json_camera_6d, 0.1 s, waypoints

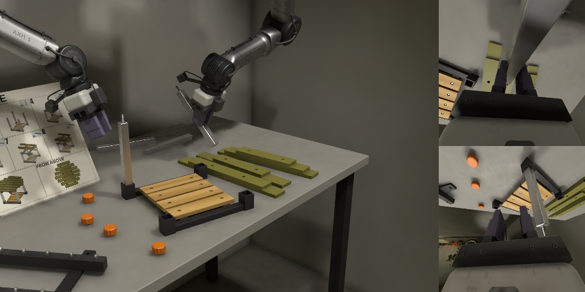R -287 -37 1198, 39 88 26, 18 -35 92, 30. L -54 -81 1513, -29 79 54, 61 -28 74, 19. Base. Camera 1317, -1 -94 -35
{"right": {"position": [-0.287, -0.037, 1.198], "rotation": [-0.905, 0.307, 0.295, 0.181, -0.350, 0.919], "gripper": 0.030}, "left": {"position": [-0.054, -0.081, 1.513], "rotation": [-0.738, -0.543, 0.401, 0.608, -0.278, 0.744], "gripper": 0.019}, "base": [0.000, 0.000, 0.000]}

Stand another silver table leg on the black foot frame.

{"right": {"position": [-0.327, -0.067, 1.251], "rotation": [-0.854, 0.506, -0.121, -0.319, -0.326, 0.890], "gripper": 0.030}, "left": {"position": [-0.054, -0.073, 1.462], "rotation": [-0.774, -0.632, -0.034, 0.231, -0.332, 0.914], "gripper": 0.010}, "base": [0.000, 0.000, -0.001]}
